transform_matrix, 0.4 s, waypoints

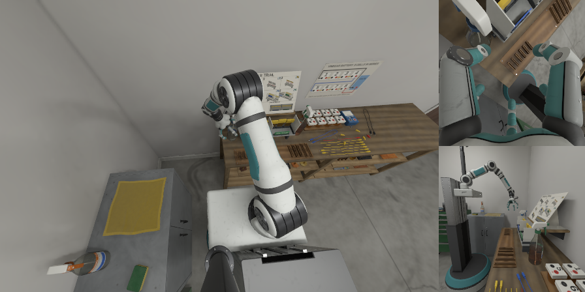R 617 56 289, 6 -50 -86, -99 9 -11, 120, tips 0 -68 147, 64 -21 147, 40 55 147, -40 55 147, -65 -21 147. Base. Head -5 58. Camera 12 183 1066, 52 -5 -85, -9 -100 0
matrix: -0.134 -0.989 0.055 0.617 -0.859 0.088 -0.504 0.056 0.494 -0.115 -0.862 0.289; gripper: 0.120; thumb: 0.000 -0.068 0.147; index: 0.064 -0.021 0.147; middle: 0.040 0.055 0.147; ring: -0.040 0.055 0.147; little: -0.065 -0.021 0.147
base: 0.000 0.000 0.000
head: -0.088 1.016

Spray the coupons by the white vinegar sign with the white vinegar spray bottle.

matrix: -0.142 -0.989 0.050 0.627 -0.858 0.098 -0.504 0.055 0.493 -0.114 -0.863 0.289; gripper: 0.121; thumb: 0.000 -0.068 0.146; index: 0.065 -0.021 0.147
base: 0.000 0.001 0.000
